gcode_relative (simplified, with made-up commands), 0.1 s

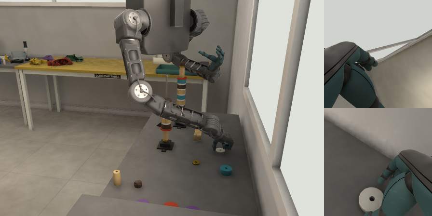R 388 63 24, -33 20 -92, 53 85 -1, 38, tips 15 11 124, 15 83 126, 6 44 74, -10 40 66. L 204 151 492, -18 -76 63, -96 -2 -29, 96, tips 15 12 123, 21 -106 124, 4 -106 125, -13 -107 122. Base. Camera 1085 -1022 695, -68 65 -34, 69 73 1

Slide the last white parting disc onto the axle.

T1 G91 G1 X-1.0 Y0.5 Z-1.8 A0.0 B0.0 C0.0 S37.3
